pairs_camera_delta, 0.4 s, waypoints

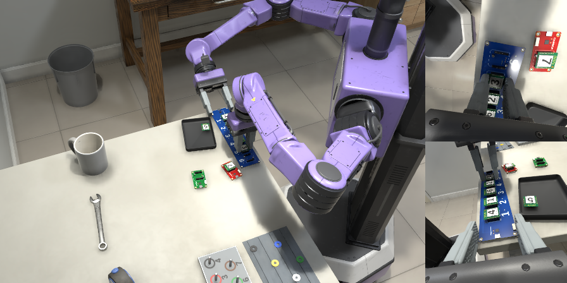R 23 -102 1460, 33 91 -27, -93 26 -25, 59. L 89 9 1349, -2 67 74, -93 26 -26, 25. Camera 1033, 1 -67 -74

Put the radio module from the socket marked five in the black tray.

R: position x=+0 y=+0 z=+0 rotation rx=-0.2 ry=+0.1 rz=+0.0 grip=-10 | L: position x=+0 y=+1 z=+1 rotation rx=-0.1 ry=+0.4 rz=-0.3 grip=-25
